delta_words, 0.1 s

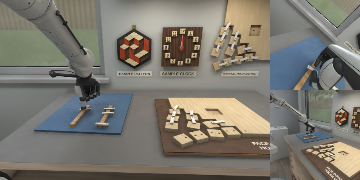R -256 348 768, -1 100 1, -17 -1 99, 6, tips 24 47 155, 25 87 157, 9 62 105, -14 57 93, -30 56 85. Base. Camera 389, 0 32 95, 100 1 0

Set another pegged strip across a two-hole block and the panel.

R down 1 tipaway 0 close 1t500500500i500500500m500500500r500500500l500500499 B500500500
